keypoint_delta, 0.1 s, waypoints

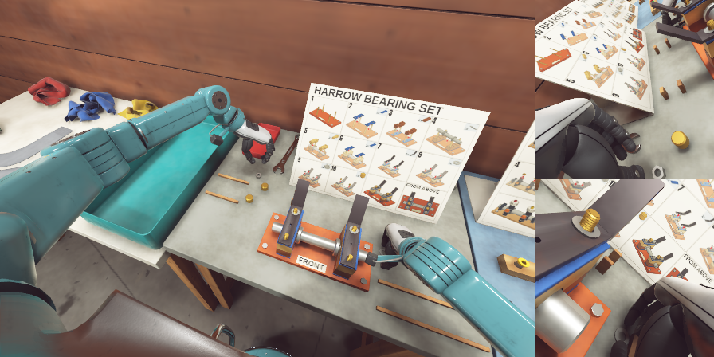R 295 568 245, 0 100 0, 35 0 94, 13, tips 17 27 106, 18 66 107, 7 44 74. L -28 488 503, -1 100 0, -98 -1 -18, 18, tips 15 -30 124, 21 -63 126, 4 -63 126. Base. Camera 564, 0 75 66, 100 0 0

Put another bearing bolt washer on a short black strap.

R501500499496501497500501506t500500500i500501501m500500500 L500500501500499500500499499t500500500i500500499m500500499 B500500500
